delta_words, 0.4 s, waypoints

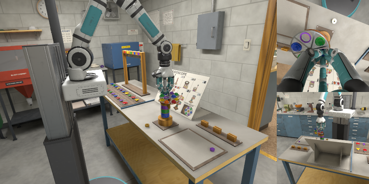R 139 319 933, 0 100 0, 14 0 99, 9, tips 0 -12 147, 12 -4 147, 8 10 147, -7 10 147, -12 -4 146. Base. Camera 535, -2 32 95, 100 6 0

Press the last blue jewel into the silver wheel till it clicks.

R left 3 down 15 near 1 tipaway 0 close 3t500500501i499500500m498497498r500498499l501500500 B500499500
